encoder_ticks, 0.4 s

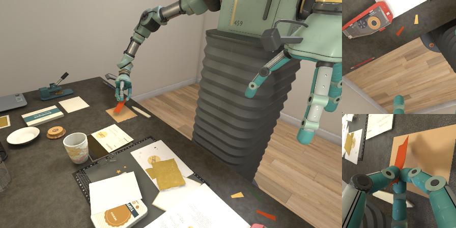R joints 36 68 -95 63 -148 -60 53, 400 -442 55, 52 69 -50, -30 -40 -87, 0, tips 0 -7 148, 4 7 148, -7 5 147. L joints 104 57 -96 111 -118 113 -73, 449 299 372, 0 0 -100, 0 -100 0, 142, tips 0 82 147, 71 -41 147, -71 -41 147. Torso joints 476. Camera 812 367 531, -58 -61 -53, -75 66 5
2455,2827,965,2760,363,1362,2653,0,0,-7,148,4,7,148,-7,5,147,3229,2698,959,3314,702,3339,1214,142,0,82,147,71,-41,147,-71,-41,147,476

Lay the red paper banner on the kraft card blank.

2460,2806,962,2728,355,1345,2664,0,0,6,141,-8,-5,139,5,-3,140,3229,2698,959,3315,702,3339,1215,142,0,82,147,71,-41,147,-71,-41,147,476
